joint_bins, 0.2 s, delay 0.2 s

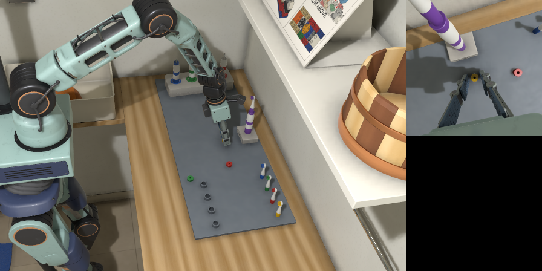R joints -5 56 14 95 -44 21 51, 605 134 35, 26 0 -97, 0 -100 0, 32. Torso joints 435. Base. Camera 204 -951 1132, 20 69 -69, 97 -22 6

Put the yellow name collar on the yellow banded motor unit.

128 128 128 128 128 128 128 26 128 128 128 128
